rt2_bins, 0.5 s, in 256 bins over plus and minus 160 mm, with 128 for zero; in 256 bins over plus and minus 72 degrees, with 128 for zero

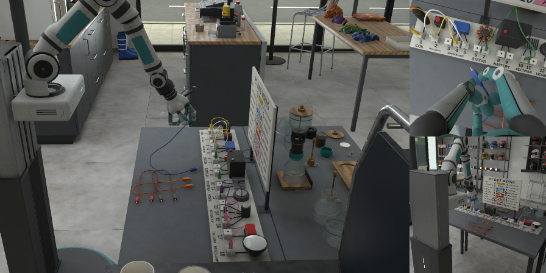R 617 171 214, 51 11 -85, -54 -73 -41, 38, tips 0 28 99, 12 -2 143, 16 21 108, -16 21 108, -11 -2 142. Base. Camera 561 -1636 1022, 6 90 -44, 100 -6 2

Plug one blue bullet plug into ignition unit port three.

0 141 137 236 111 119 173 193 128 128 128 128 128 128 128 128 128 128 128 128 128 128 128 128 128 128
